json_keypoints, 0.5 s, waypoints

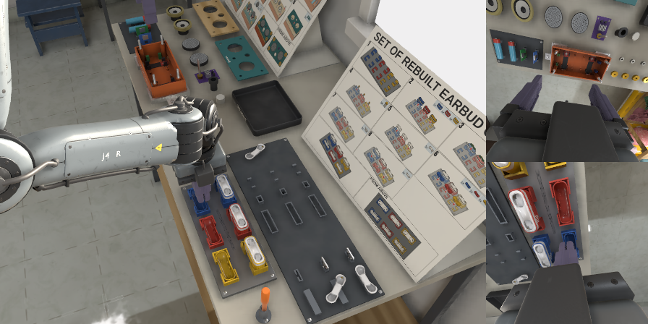R 215 -225 805, 0 0 -100, -100 0 0, 2. L 240 270 945, 0 0 -100, 0 -100 0, 94. Base. Camera 87 -785 1552, 24 61 -75, 93 -36 0
{"right": {"points": [215.6, -224.5, 924.9, 226.4, -225.0, 804.9, 204.1, -225.0, 805.0]}, "left": {"points": [239.9, 270.3, 1065.4, 239.9, 213.3, 945.4, 239.9, 327.3, 945.4]}, "base": [0.0, 0.0, 0.000]}

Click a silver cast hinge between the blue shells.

{"right": {"points": [214.6, -224.1, 921.3, 224.4, -224.7, 801.3, 204.4, -224.7, 801.3]}, "left": {"points": [240.0, 270.3, 1065.4, 240.0, 213.3, 945.4, 240.0, 327.3, 945.4]}}
